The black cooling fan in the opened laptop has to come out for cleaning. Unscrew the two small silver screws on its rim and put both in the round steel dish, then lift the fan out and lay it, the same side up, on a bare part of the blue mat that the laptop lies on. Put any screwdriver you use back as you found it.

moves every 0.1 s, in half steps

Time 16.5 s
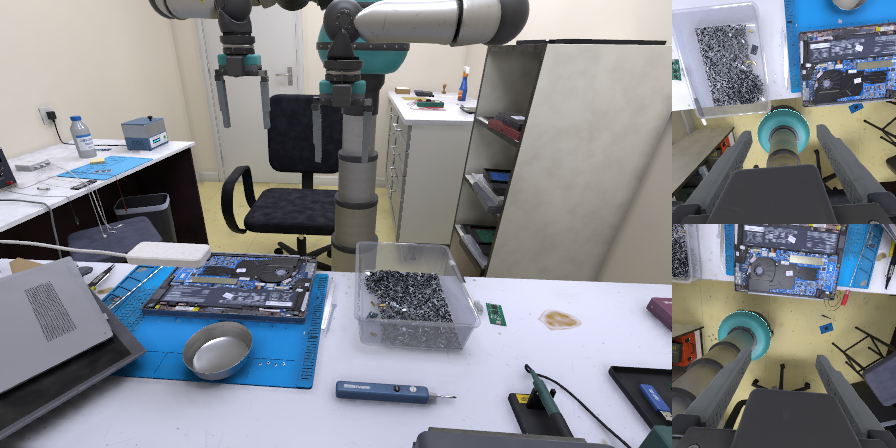C528 R450542439500600500400500507080e401475485 L504552408500600500400500506080e571489415

L500500500500500500495
R505494495501506496500 L503498497501496504500
R514486484502514491496 L507496494504488507487
R522482474503520487500 L512492489507480513500
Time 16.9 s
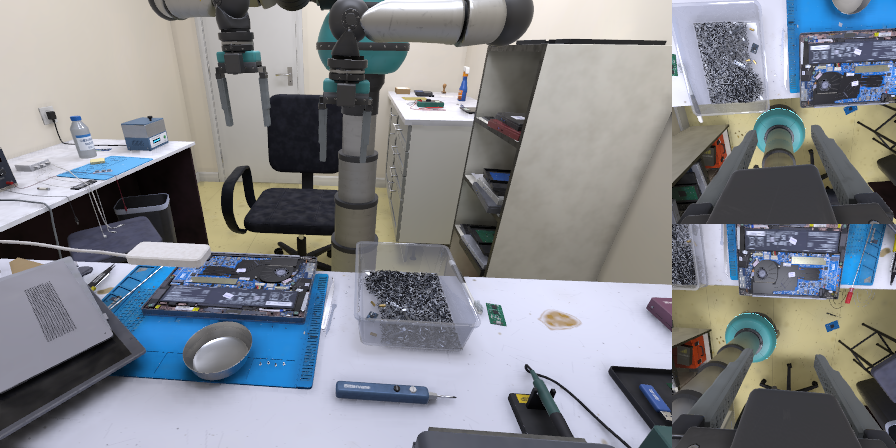C528 R452540437504600500401504514076e401476484 L505551407496600502400496500066e573489415

R525478469504524484500 L517490485508474516491
R525476467504526483500 L517488485509470518500
R527476466504526483496 L517488485509470518492
R527476466504526483500 L518488483509470518500
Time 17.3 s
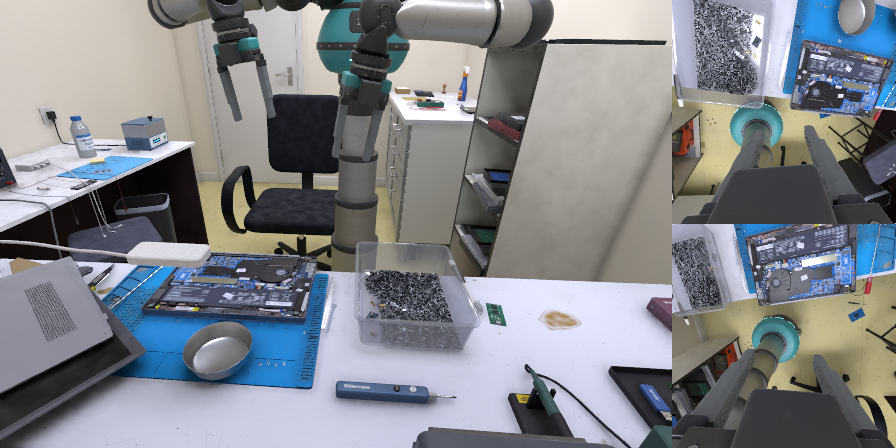C528 R457535431516599502406515531072e402481480 L509549404484598506403485480050e583490418

R527474466504528483500 L518486481509470518494
R527474466504528483500 L518484481509468518500
R527476466504526483496 L520484481509468518495
R527476466504526483500 L520482481507470519500
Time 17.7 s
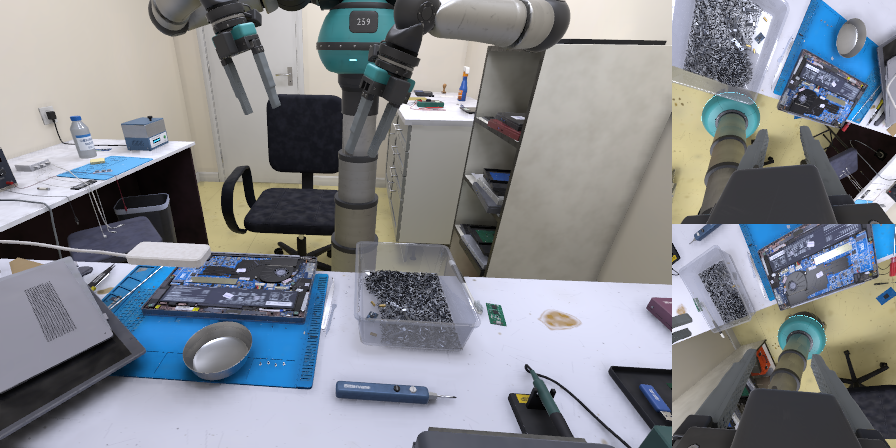C528 R463530423529596500417525550068e404485475 L513546400468595506414474457039e594491423

R526474464504526483500 L521480478507470519497
R524474465504526483500 L521478478507470521500
R526474464504526483496 L521474478507470521500
R526474464504526483500 L523474476507470519500
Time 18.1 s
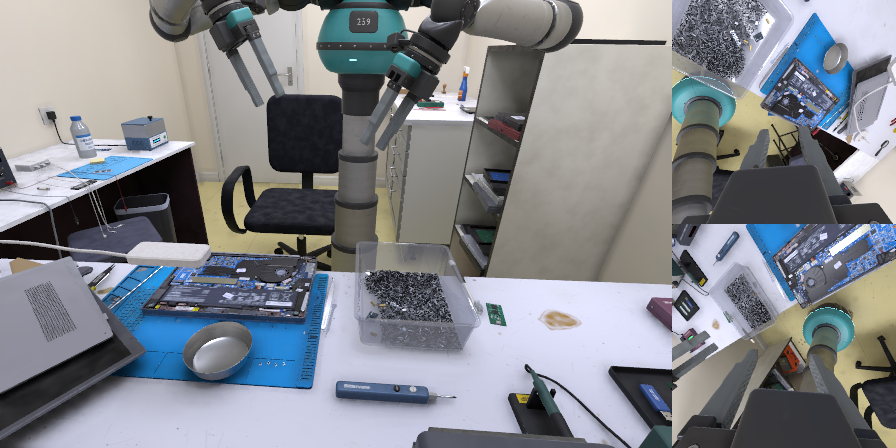C528 R469523415543590495435534568064e406488471 L518540394452588501433464435036e603491428

R526474464504528483500 L525472475505470519500
R524474465504528483500 L525470475505470521500
R524474465502526483496 L526468473505470521497
R526474464502526483500 L526468473505470519500
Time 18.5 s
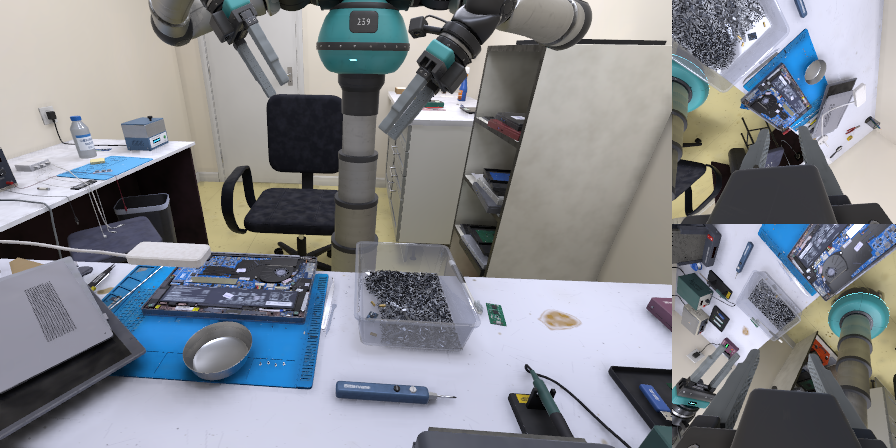C528 R474518408551585489452539579060e408490467 L523534389441580493453459422035e611490435

R526474464504526483500 L528466472505470519500
R524474465504526483500 L530464474505470521500
R524472463504526483496 L532464473503470522500
R524474463504526483500 L534464473503470520500
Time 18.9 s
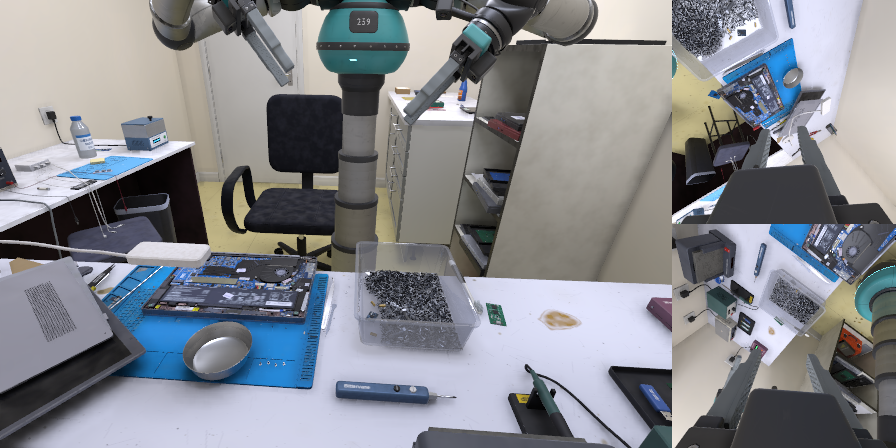C528 R480512400559578481474541587056e410492464 L530526383432571481479456412033e618488442

R524474463504528483500 L538460472503470522500
R524474463504528483500 L541460475503470522500
R524472463502526483496 L544460477502470522500
R524472463502526483500 L545458476500470523500
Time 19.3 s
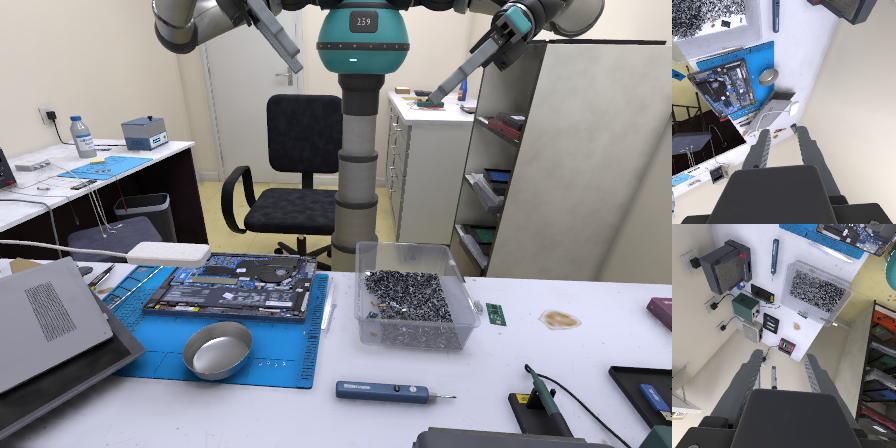C528 R486506391564570469501540592052e412494460 L541516377428558463511457410033e625484451

R522474464504526483500 L547456476500470523500
R522474464504526483500 L549454475502472522500
R522474464504528483496 L552454476500472523500
R522474464504528483500 L554456476500470523500
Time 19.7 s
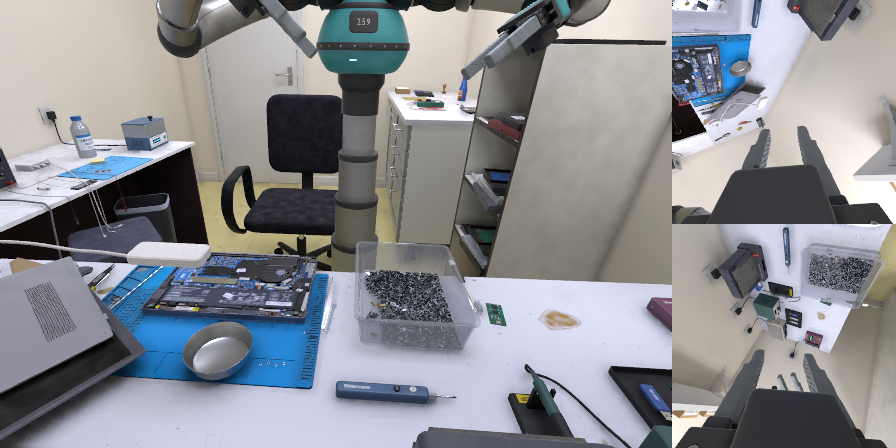C528 R490500383566562457525535590048e415496456 L552506371429546447538461416033e630478459

R522472464504526483500 L554454478499470521500
R522472464504526483500 L554454476499472521500
R520474464504526483496 L552456476500472523500
R518476466502524483500 L546462480501474520500
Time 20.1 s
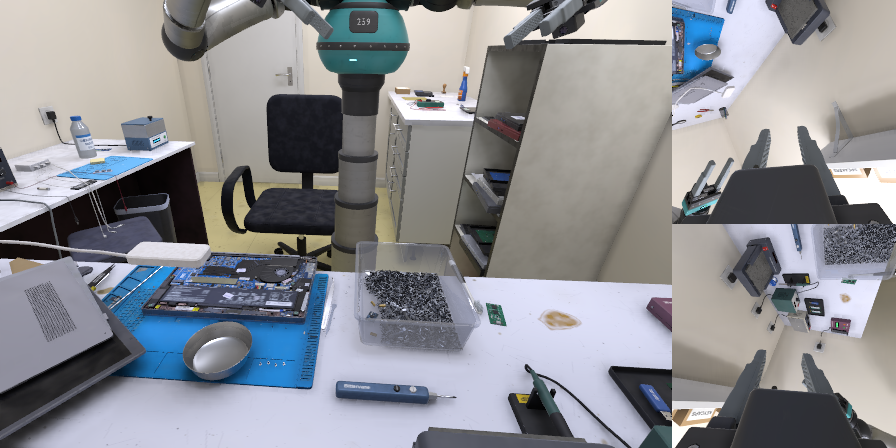C528 R495494375564555446546528584044e419497451 L564496367436534432561469427033e633472467

R515480469502522485500 L538470486500480515500
R511486479502516491500 L524482490500488508500
hold
L501498498
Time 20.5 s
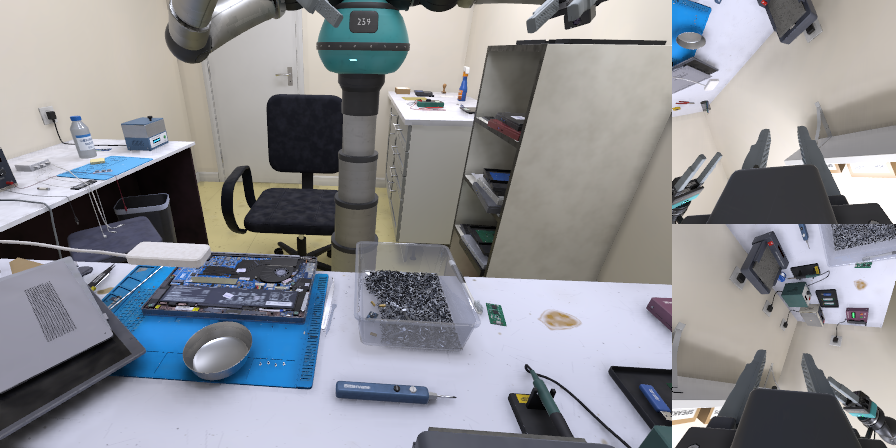C528 R497492371562552441555524580044e422498448 L568493365439531427568472432033e634469469

hold
hold
R500502500 L500502500
R500506500e500508500 L500508500e500504502
R500514500e500514500 L500514500e500512502
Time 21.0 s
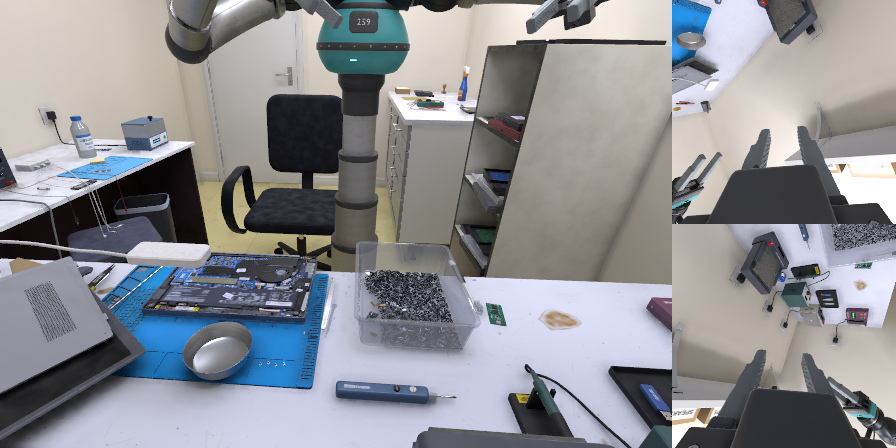C528 R497492371562552441555524580044e422499448 L568493365439531427568472432033e634469469

R500520500e500520500 L500518500e500520502
R500526500e500526500 L500528500e500526502
R500532500e500534500 L500532500e500532502
R500538500e500538500 L500536500e500538502
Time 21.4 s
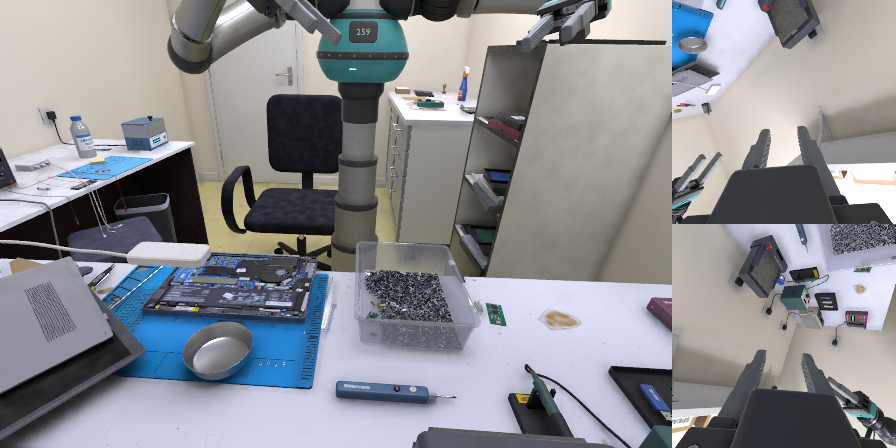C528 R497498371562552441555524580044e422505448 L568499365439531427568472432033e634475469

R500542500e499542502 L500544500e500540502
R500548500e499544504 L500550500e500542500
R500548500e499544504 L500548500e500542500
R500542500e499542502 L500542500e500540502
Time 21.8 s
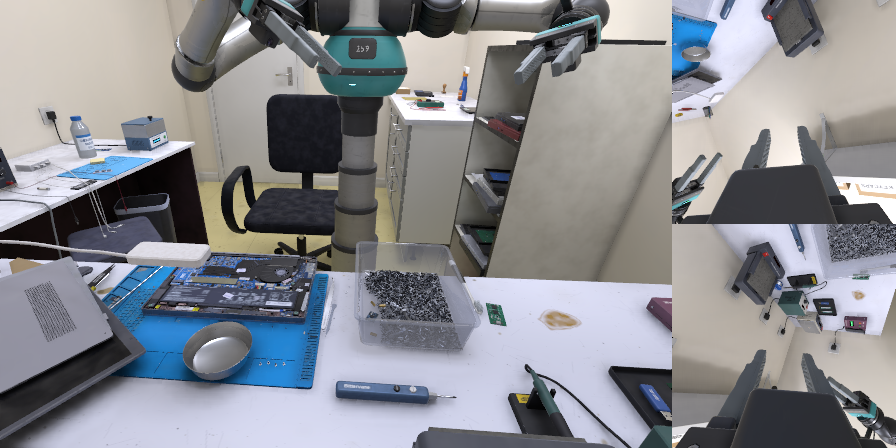C528 R497508371562552441555524580044e422514449 L568510365439531427567472432033e634484469

R500540500e500540500 L500538500e500540500
R500540500e500540500 L500540500e500540502
R500540500e500540500 L500540500e500540500
R500538500e500538500 L500538500e500538500
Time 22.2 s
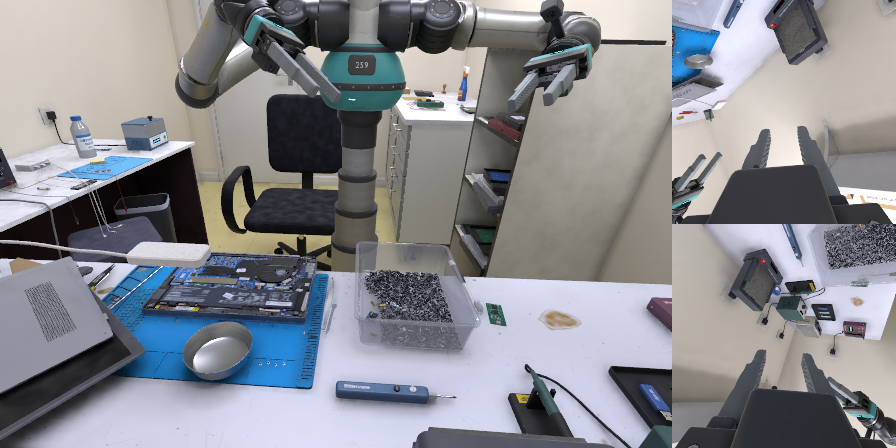C528 R497517371562552441555524580044e422523449 L568519365439531427567472432033e634493469

R500536500e500538500 L500536500e500536502
R500538500e500538500 L500538500e500538500
R500538500e500538500 L500538500e500538502
R500538500e500538500 L500538500e500538500
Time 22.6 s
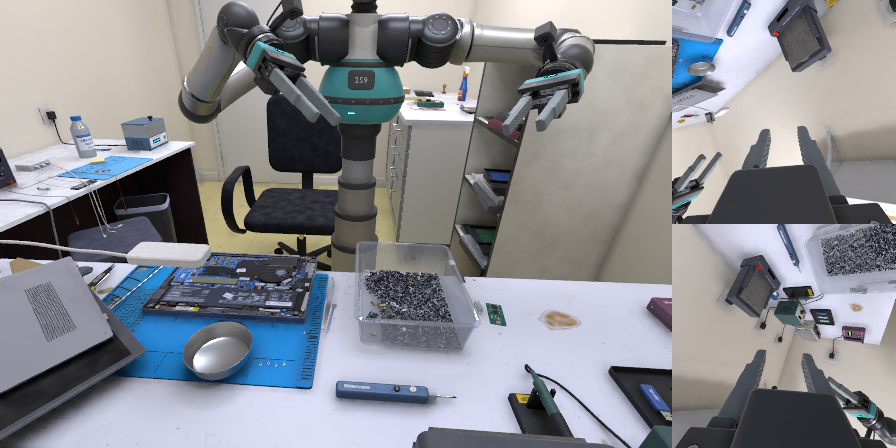C528 R497526371562552441555524580044e422531449 L568527365439531427567472432033e634501469

R500538500e500538500 L500538500e500538500
R500538500e500538500 L500538500e500538500
R500538500e500538500 L500538500e500538500
R500538500e500538500 L500538500e500538502
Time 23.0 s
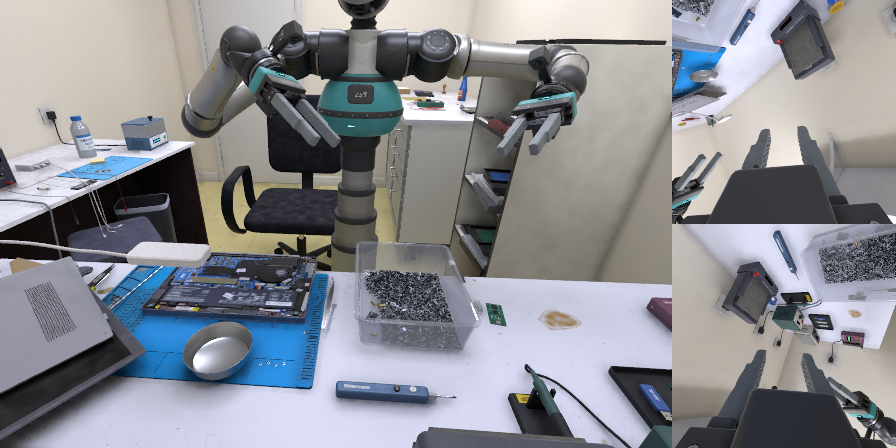C528 R497534371562552441555524580044e422540449 L568535365439531427567472432033e634510469

R500538500e500538500 L500540500e500538500
R500536500e500536498 L500536500e500538502
R500538500e500540500 L500538500e500538502
R500538500e500538500 L500538500e500538502
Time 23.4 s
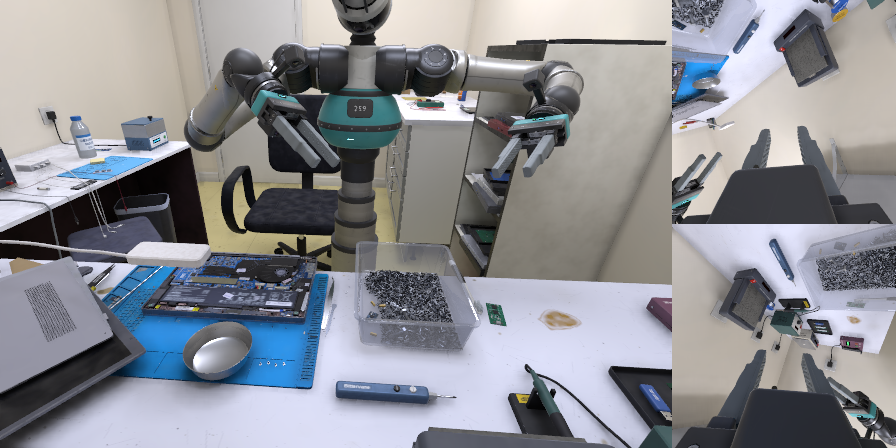C528 R497542371562552441555524580044e422548449 L568544365439531427567472432033e634518469

R500536500e500538500 L500536500e500538500
R500536500e500538500 L500538500e500538500
R500538500e500538500 L500538500e500538500
R500540500e498538500 L500538500e500538500
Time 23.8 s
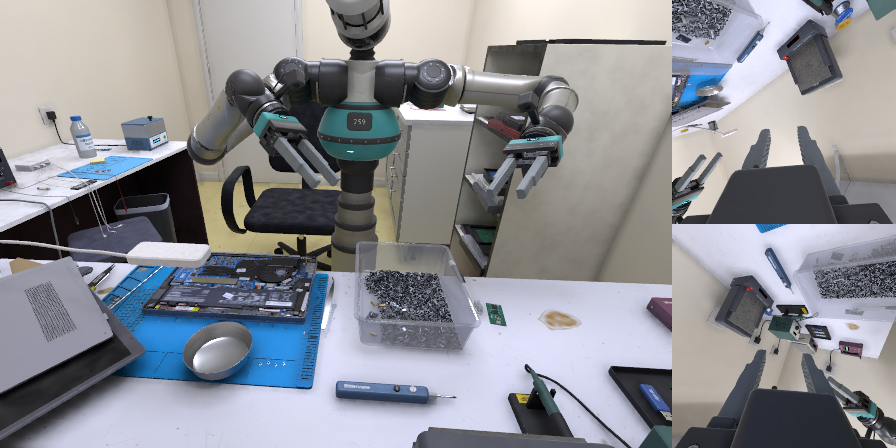C528 R497551371562552441555524580044e422557449 L568552365439531427567472432033e634527469

R500542500e498542500 L500542500e500540500
R500544500e500544500 L500544500e500542500
R500540500e500542500 L502540500e500542502
R500540500e500540500 L502540500e500540502
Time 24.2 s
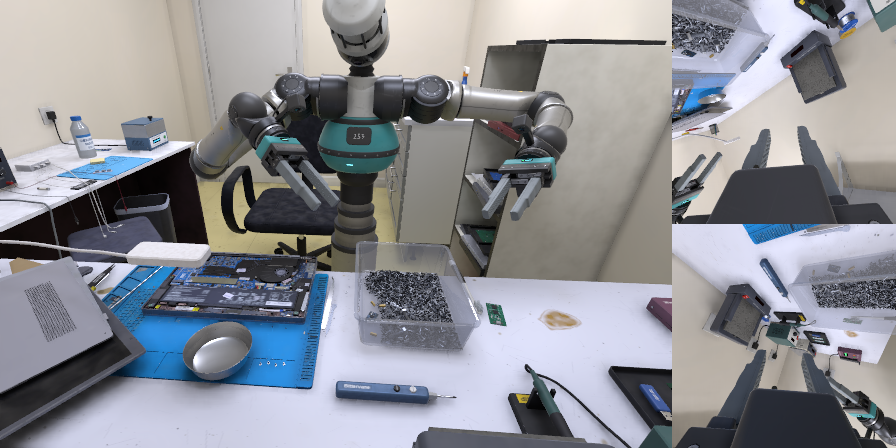C528 R497560371562552441555524580044e422566449 L568561365439531427568472432033e634536469

R500542500e500542500 L500542500e500540500
R500544500e500542500 L500542500e500542500
R500540500e500542500 L500540500e500542502
R500538500e500540500 L500540500e500542500
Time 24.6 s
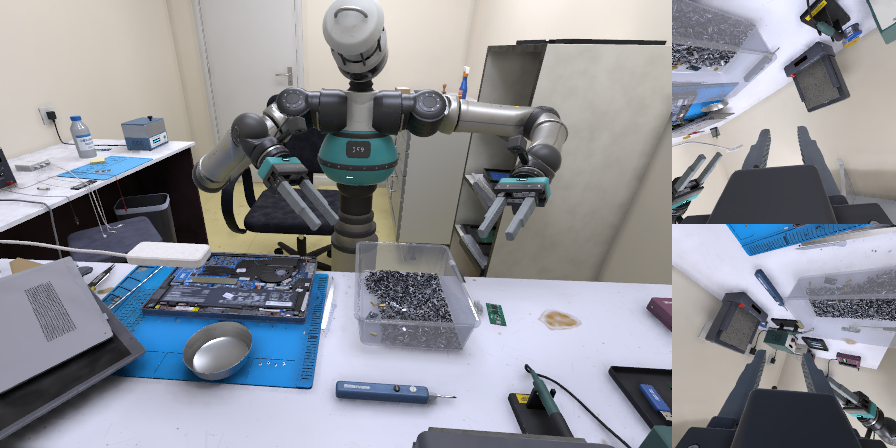C528 R497569371562552441555524580044e422575449 L568571365439531427567472432033e634545469

R500540500e500540500 L500540500e500540500
R500540500e500540500 L500542500e500540500
R500540500e500540500 L500538500e500540500
R500540500e500540500 L500540500e500540500
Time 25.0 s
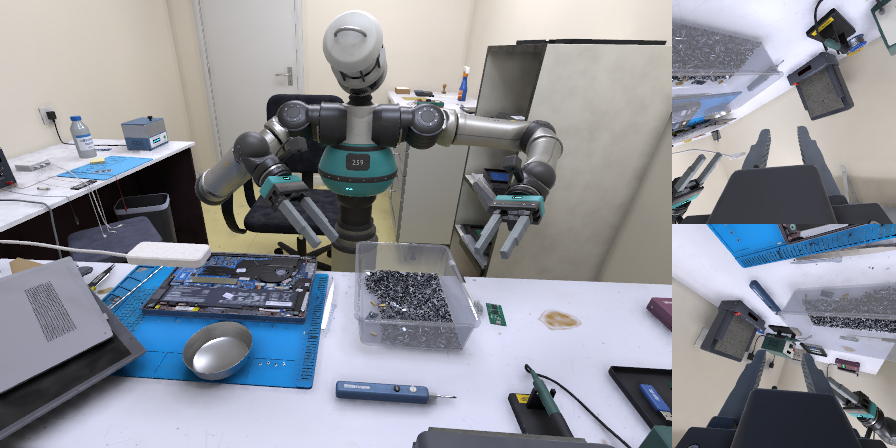C528 R497578371562552441555524580044e422584449 L568579365439531427567472432033e634554469

R500538500e500540500 L500540500e500540500
R500538500e500538500 L500538500e500538500
R500536500e500538500 L500538500e500538500
R500534500e500536498 L500534500e500536500
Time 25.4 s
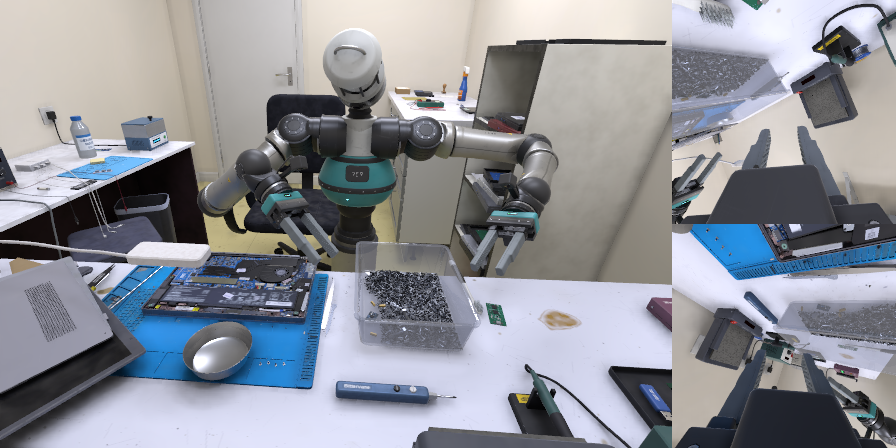C528 R497585371562552441555524580044e422592449 L568587365439531427567472432033e634562469

R502528500e499534496 L500528500e500536502
R500522500e499526496 L500520500e500530502
R500516500e500518498 L500516500e500518502
R500508500 L500508500e500508500
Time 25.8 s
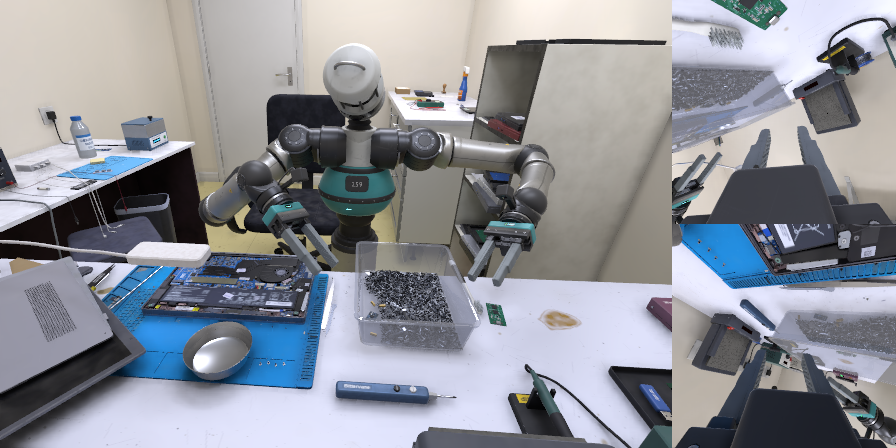C528 R497591371562552441555524580044e422598448 L568593365439531427567472432033e634569469

R500504500
hold
hold
E500466
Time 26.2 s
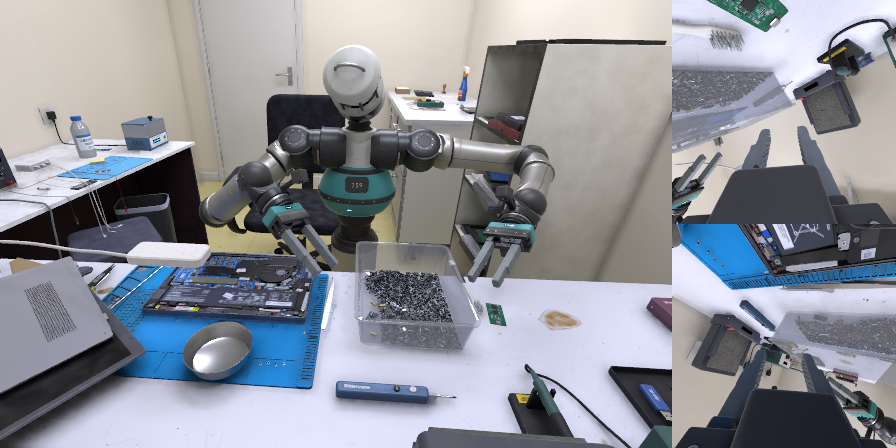C528 R497591371562552441555524580044e422598448 L568593365439531427567472432033e634569469

hold
hold
hold
hold
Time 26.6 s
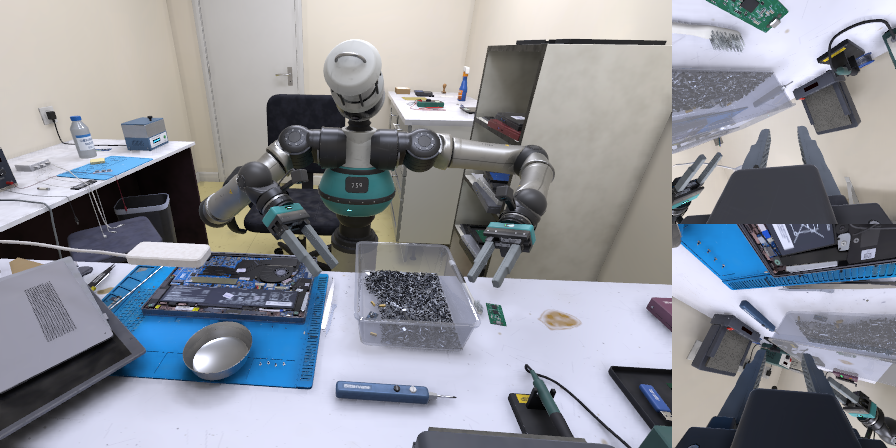C528 R497592371562552441555524580044e422598448 L568593365439531427568472432033e634569469

hold
R501510479503498497503
R499518455509498496507
R500528434513496495500
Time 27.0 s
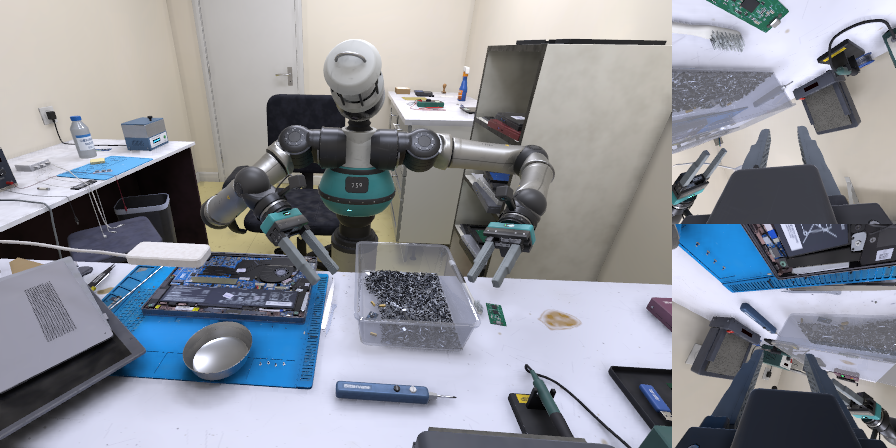C528 R497594367563553443555521581051e425599446 L568593365439531427568472432033e634569469

R500534419515494494505
R498536410516494492500
R500538409518494491504
R505538416515494494500
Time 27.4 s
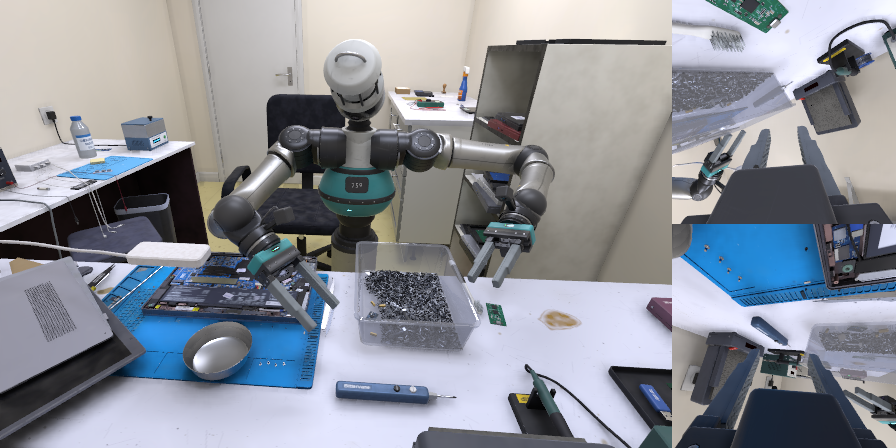C528 R497600350568556453552509585060e436596434 L568593365439531427568472432033e634569469

R515536422512496497503
R528534433508498498500
R540532445504500499500
R539528457
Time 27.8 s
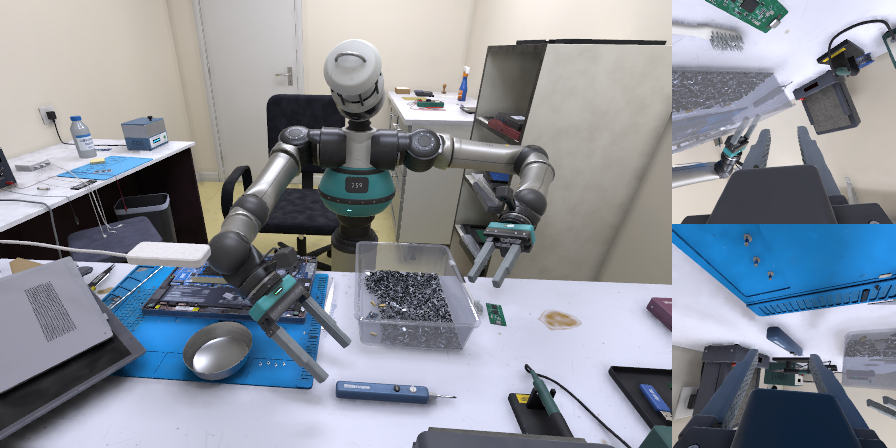C528 R503609333572557460549499587063e452588423 L568593365439531427568472432033e634569469

R533520469
R520510481
R506504492
hold
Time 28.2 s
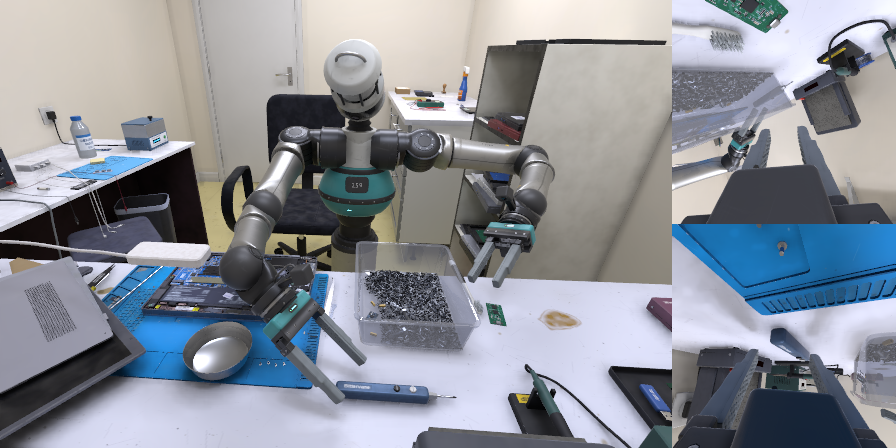C528 R507612329571557460549500587063e459585420 L568593365439531427568472432033e634569469

hold
R505510503500498500497
R509518504500496500493
R511518503500496500500
